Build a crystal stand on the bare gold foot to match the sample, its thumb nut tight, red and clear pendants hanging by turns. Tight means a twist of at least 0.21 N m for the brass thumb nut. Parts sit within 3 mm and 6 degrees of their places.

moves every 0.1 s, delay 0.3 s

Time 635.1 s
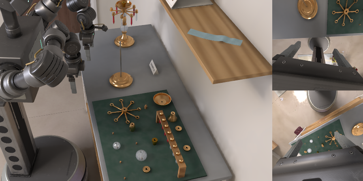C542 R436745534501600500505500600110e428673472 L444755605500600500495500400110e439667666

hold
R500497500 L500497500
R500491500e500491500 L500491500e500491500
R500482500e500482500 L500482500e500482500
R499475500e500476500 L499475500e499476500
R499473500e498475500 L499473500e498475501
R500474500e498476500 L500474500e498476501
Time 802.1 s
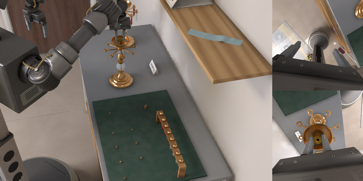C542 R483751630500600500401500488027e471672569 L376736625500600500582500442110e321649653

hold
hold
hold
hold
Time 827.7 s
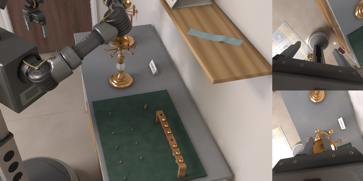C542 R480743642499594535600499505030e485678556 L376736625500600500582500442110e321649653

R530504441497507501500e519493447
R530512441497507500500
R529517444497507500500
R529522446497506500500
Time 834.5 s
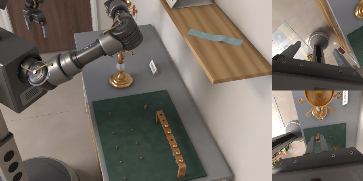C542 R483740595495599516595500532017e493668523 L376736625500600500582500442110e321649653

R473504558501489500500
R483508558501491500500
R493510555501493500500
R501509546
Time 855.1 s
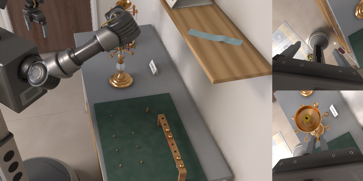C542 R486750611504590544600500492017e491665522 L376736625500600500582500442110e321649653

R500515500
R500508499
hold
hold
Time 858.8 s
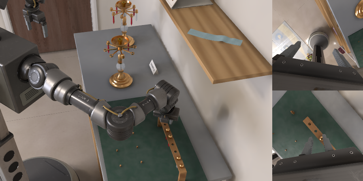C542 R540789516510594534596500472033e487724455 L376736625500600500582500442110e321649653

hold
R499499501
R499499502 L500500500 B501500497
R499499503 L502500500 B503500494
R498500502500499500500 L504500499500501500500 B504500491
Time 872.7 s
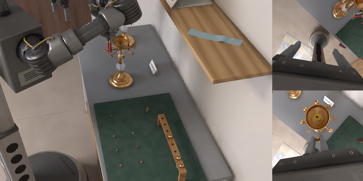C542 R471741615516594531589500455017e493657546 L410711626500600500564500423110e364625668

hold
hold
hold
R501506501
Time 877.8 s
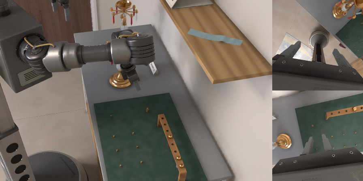C542 R508766548531595507522500402030e506670497 L410711626500600500564500423110e364625668

R534524450500524504500e492521464
R533523449500523504500e490521464
R532520448501523504500
R531516447501523503500
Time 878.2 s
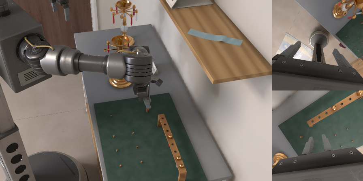C542 R522777525525597496484500401030e503680475 L410711626500600500564500423110e364625668

R531513446501523502503
R530511443501522502500
R529508444501521501500
R528506445501520501500
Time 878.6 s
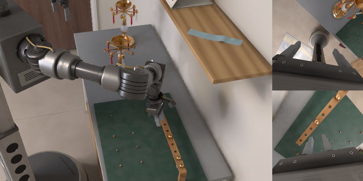C542 R533783506519598491457500410030e499685466 L410711626500600500564500423110e364625668

R526505450501518500500
R520504459500513500500
R515502470500508500500
R508501485500504500500
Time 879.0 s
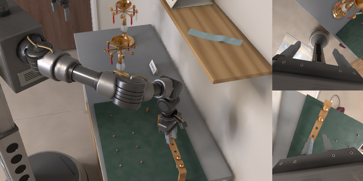C542 R546787481513598488431500428033e495689458 L410711626500600500564500423110e364625668

R503500495
hold
hold
hold
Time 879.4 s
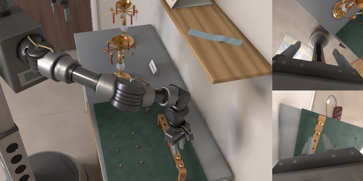C542 R549788473511599488426500433033e494690457 L410711626500600500564500423110e364625668

hold
R501510499
R502520498
R502524497
R503521498
R502518497
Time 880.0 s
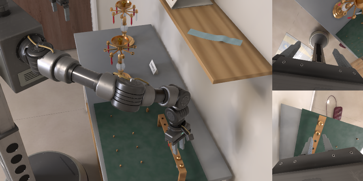C542 R550789473512599487426500433033e495690458 L409711626500600500564500423110e364625668

R501515498
R500509499
hold
hold
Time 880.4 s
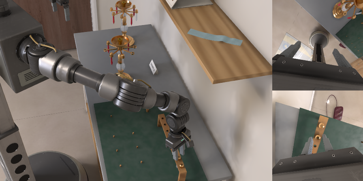C542 R551798472511599487426500433033e497694461 L410711626500600500564500423110e364625668

R500499500500500500467
hold
hold
hold
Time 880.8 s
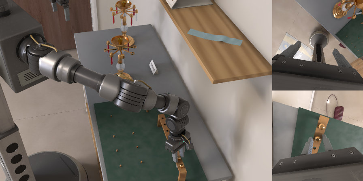C542 R551801472511599487426500433033e497695462 L410711626500600500564500423110e364625668

hold
hold
R500489500
R500477500
R500468500
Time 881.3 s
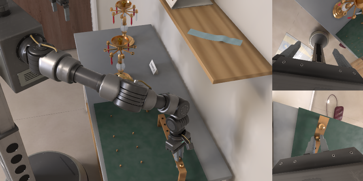C542 R551800472511599487426500433017e497695462 L410711626500600500564500423110e364625668

R499466500
R499466500
R500468502
R501472508500498500500
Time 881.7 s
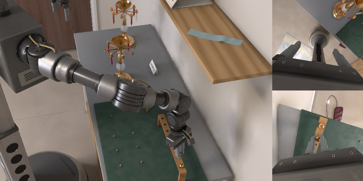C542 R551790472512599487426500433017e495691458 L410711626500600500564500423110e364625668

R502478517499495500500
R504486533499489500500
R506493548500485500500e513492525
R506498559500482500500e516493533
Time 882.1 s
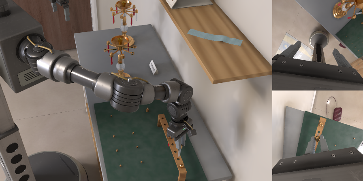C542 R551778475512598488428501431017e494687456 L410711626500600500564500423110e364625668

R505501565500480500500e517494539
R498500567500479500500
R490496566501479500500
R480491562501481500500
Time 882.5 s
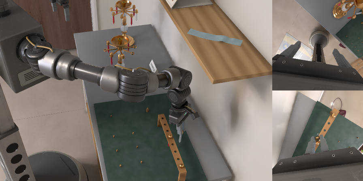C542 R554777496515598490446500416017e500684468 L410711626500600500564500423110e364625668

R472487558500482500500
R467483555500483500500
R463481552500483501500
R460478549500484501500e503483522
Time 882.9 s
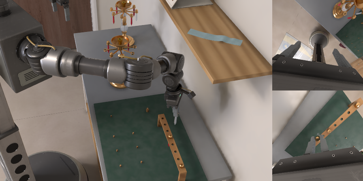C542 R549774519517598495468500405017e503683477 L410711626500600500564500423110e364625668

R458477546500485501500
R457476546500486501500e502477531
R456476546500486501500e500474535
R456476546500486501500e499475536
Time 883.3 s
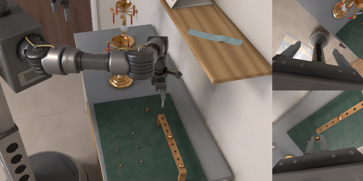C542 R535767540518598498490500400017e505678486 L410711626500600500564500423110e364625668

R457476546500485501500e495472540
R458475546500485501500e492470544
R458475546500485500500e490473544
R459475547500485500500e489478543
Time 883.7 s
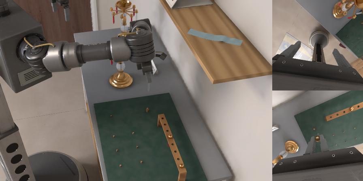C542 R516756561517598502513500401017e505666503 L410711626500600500564500423110e365624668

R460475547500485500500e484474545
R460475548500485501500e479470545
R460475547500485501500e477473543
R460478548501485500500e477481543
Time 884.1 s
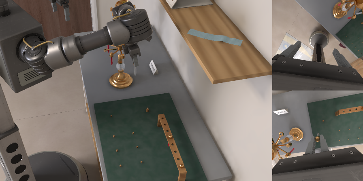C542 R501747578517598505531500405017e502658517 L409711626500600500564500423110e364625668

R459482549501486500500e476487544
R458489552501487500500e473492548
R459496551500489500500
R461504550500491500500
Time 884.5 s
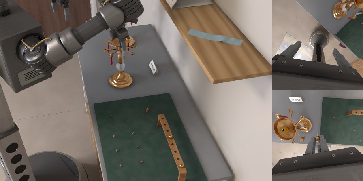C542 R485738597515598509550500414017e494648535 L409711626500600500564500423110e365624668

R464510546500494500500
R472513536501496500500
R481513526
R491508513
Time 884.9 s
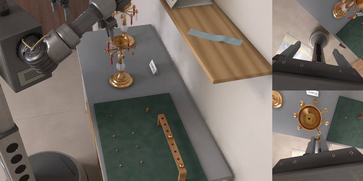C542 R470737618514599510562499422017e483646555 L409711627500600500564500423110e365624668

hold
R501500499
hold
hold
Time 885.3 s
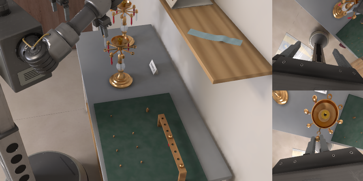C542 R463741627514598511564500423017e476651567 L409711627500600500564500423110e365624668

hold
hold
hold
hold
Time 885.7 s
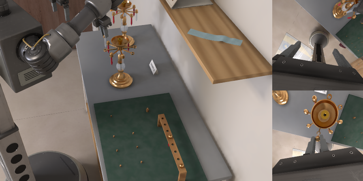C542 R463741627514598511564500423017e476651567 L410711626500600500564500423110e365624668

hold
R500506499
R499512498
R499517498
R500518500
R500522500e501512505
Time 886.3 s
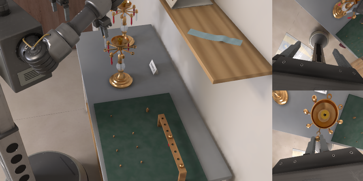C542 R463743627514598511564500423017e476651567 L409711626500600500564500423110e365624668

R499526500
R499528500
R500526500
R501521500
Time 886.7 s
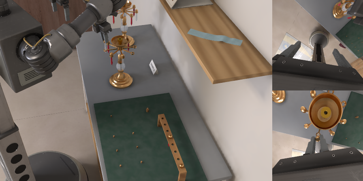C542 R463751627514598511564500423017e477656568 L410711626500600500564500423110e365624668

R500515499
R499507499
hold
R500501500
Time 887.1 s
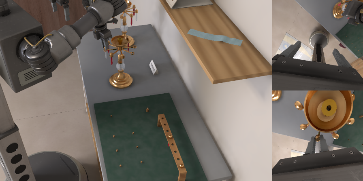C542 R463761627514598511564500423017e478663570 L410711627500600500564500423110e365624668

R500501500499500501500
hold
hold
hold
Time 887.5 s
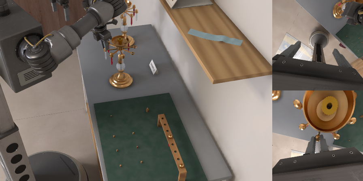C542 R463761626514598511564500423017e478664571 L409711626500600500564500423110e365624668

R500501500500500500513
hold
hold
hold
R500500500
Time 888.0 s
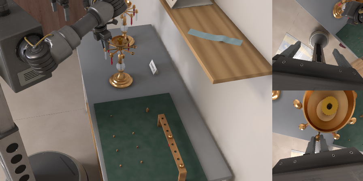C542 R463761626513599511564500423024e478665571 L409711626500600500564500423110e365625668

hold
hold
R499489499
R498478496
R500472490500502500500
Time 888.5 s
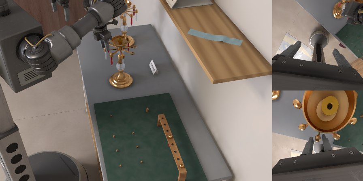C542 R463762627513599511564500423030e478665571 L409711626500600500564500423110e365625668

R505476482500505500500
R513483471500509500500
R523490459500512500500e521486468
R529498450500515500500e527492461
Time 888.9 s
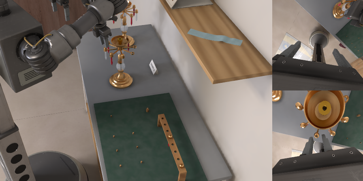C542 R463754624513599511563500422030e479660568 L409711627500600500564500423110e365625668

R533504445500517500500e529499457
R534509444499518500500e529506456
R534512445499518500500e527508455
R534514445499518500500e525509453
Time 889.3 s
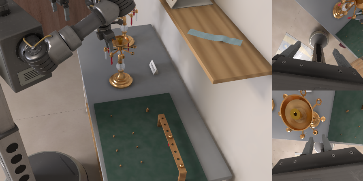C542 R472751607515598509548500412030e486655556 L409711627500600500564500423110e365625668

R533515446500518500500e522510452
R534516446500518500500
R534517445499518500500
R534518445499518500500
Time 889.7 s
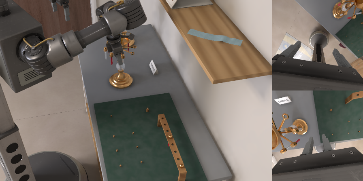C542 R485756585517598504525500403030e497658537 L409711626500600500564500423110e364625668

R533518447500519500500
R533519447500519500500e507516448
R533520447499520500500e504515451
R533521448499520499500e501515454
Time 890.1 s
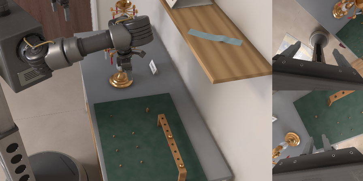C542 R498762563517599500499500400030e504664516 L410711626500600500564500423110e364625668

R532523449500520499500e499521453
R532524448500520499500e497524453
R532523448500520500500e494527453
R532522447500520500500e492524459
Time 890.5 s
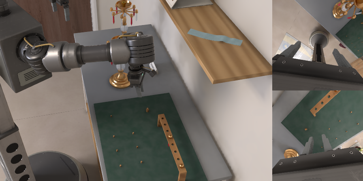C542 R511771541516599495472500404030e506670496 L409711626500600500564500423110e365625668

R532521445500521500500
R532516446500520499500e489516465
R531514444499520499503e489517468
R530511444499520499500e490514473
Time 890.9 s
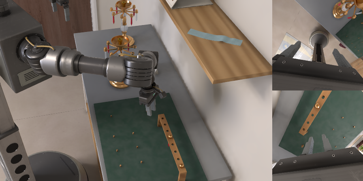C542 R524780520514599491446500416030e503680477 L410711626500600500564500423110e364625668

R530508443500520499500e489507477
R529506443500519499500
R529503443500519499500
R528502445500517500500
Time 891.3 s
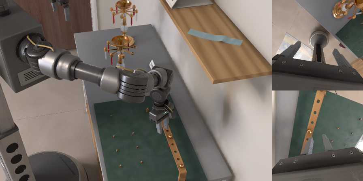C542 R536786497511599487425500434033e498687465 L410711626500600500564500423110e364624668

R526502449500515500500
R521502459499510499500
R516501471499506499500
R509500485
